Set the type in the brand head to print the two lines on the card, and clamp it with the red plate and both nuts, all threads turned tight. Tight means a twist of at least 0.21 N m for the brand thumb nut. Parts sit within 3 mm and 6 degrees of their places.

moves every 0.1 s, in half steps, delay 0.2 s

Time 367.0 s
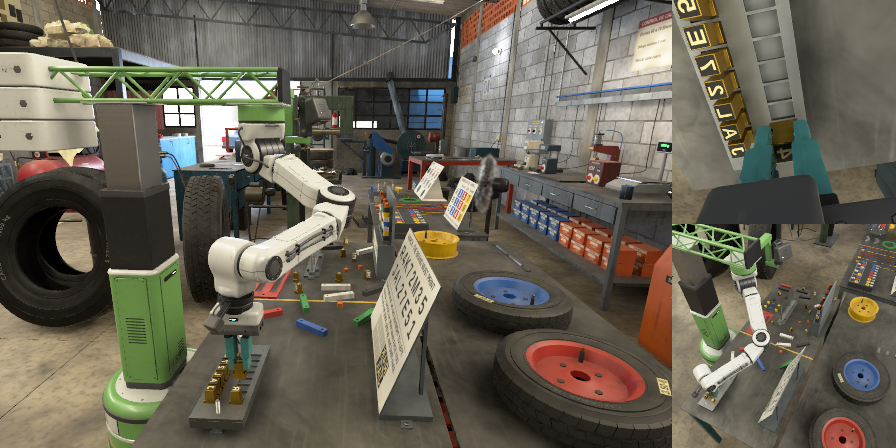C514 R452616431500600500600500496017e500546498

hold
hold
hold
R499498498
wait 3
R498502501e502492499
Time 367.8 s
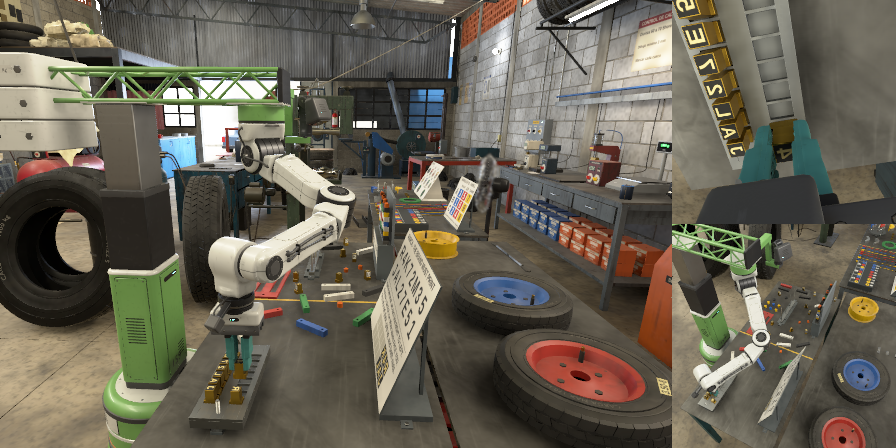C514 R452616431500600500600500496017e500546498

R497504499e498494496
R496514500
R496524500500502500500
R498532501
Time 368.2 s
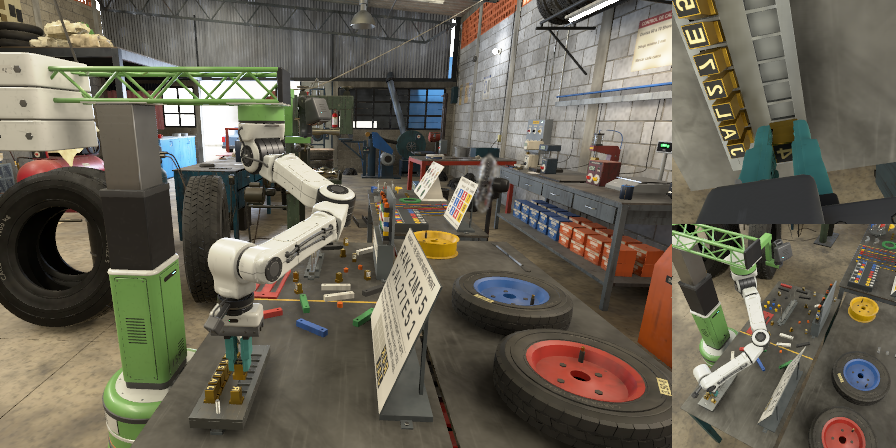C514 R452617431500600500600500496017e499546497

R498534501
R500528500
R500518500
R500508500
